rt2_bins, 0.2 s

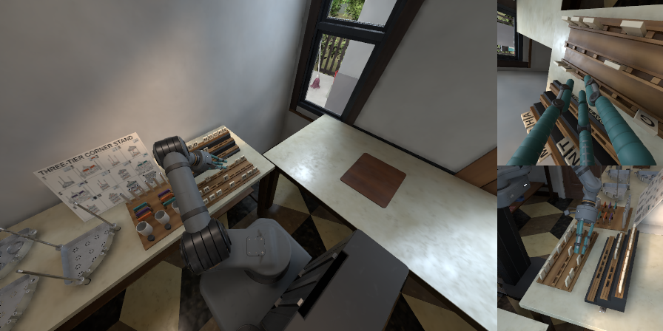R 584 -187 79, -2 -72 -70, -86 37 -35, 27. Base. Camera -1 118 823, 49 -42 -76, -65 -76 0

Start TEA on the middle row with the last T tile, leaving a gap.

0 129 124 121 128 128 128 202 128 128 128
